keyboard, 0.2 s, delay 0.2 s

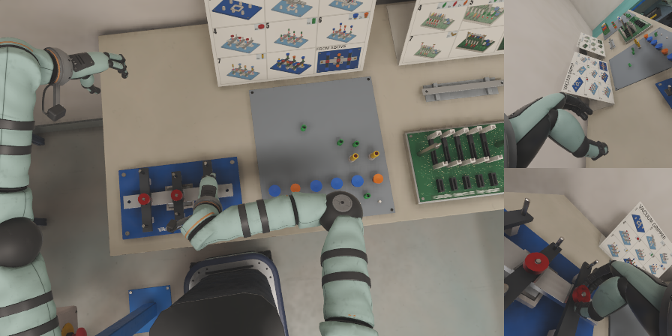R -113 983 107, 0 100 0, 7 0 100, 22, tips 12 21 104, 20 57 105, 5 55 105. L -299 746 311, 0 100 0, -79 0 -62, 50, tips 13 -8 105, 20 -71 106, 5 -71 106. Base. Camera 1042, 0 99 17, 100 0 0

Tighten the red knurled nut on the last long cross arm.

R> a1 f1 q2 z3 thumb -1 -2 0 index 0 2 0 middle 0 3 0
